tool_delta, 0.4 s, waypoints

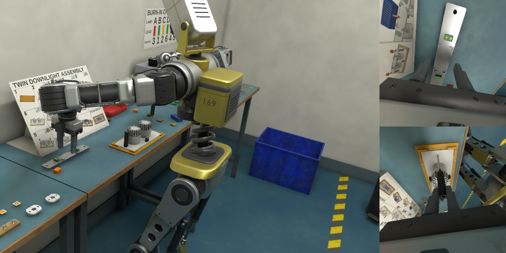R -97 555 1560, -13 88 -46, 96 0 -27, 17. L -391 666 1245, -1 100 0, 90 1 -43, 52. Base. Camera 713, 5 38 92, 99 -13 0

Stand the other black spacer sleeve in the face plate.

R504500507500501500483 L500501500500500501499 B500500500
